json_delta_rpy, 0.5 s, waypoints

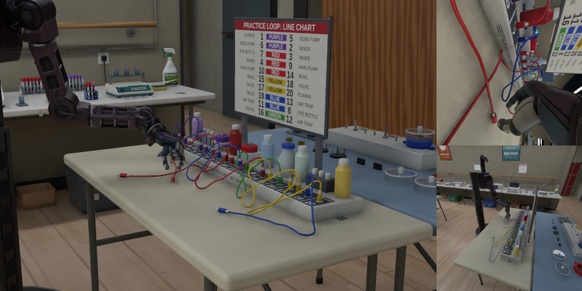R 164 -560 43, -66 -21 -72, 28 -96 2, 13, tips 12 21 105, 12 58 105, 5 36 62, -8 34 55, -18 33 50. Base. Camera -1534 -1195 526, 94 27 -22, 28 -96 0

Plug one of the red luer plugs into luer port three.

{"arm": {"position": {"x": -23.7, "y": -8.6, "z": -21.2}, "grip": 0.17, "thumb": {"thumb_x": 0.0, "thumb_y": -0.7, "thumb_z": -0.3}, "index": {"index_x": -0.2, "index_y": 0.4, "index_z": -0.1}, "middle": {"middle_x": 0.0, "middle_y": 0.1, "middle_z": 0.2}, "ring": {"ring_x": 0.0, "ring_y": 0.0, "ring_z": -0.1}, "little": {"little_x": 0.2, "little_y": 0.0, "little_z": 0.1}}, "base": {"forward": 0.1, "left": 0.0, "turn_left": 0.0}}
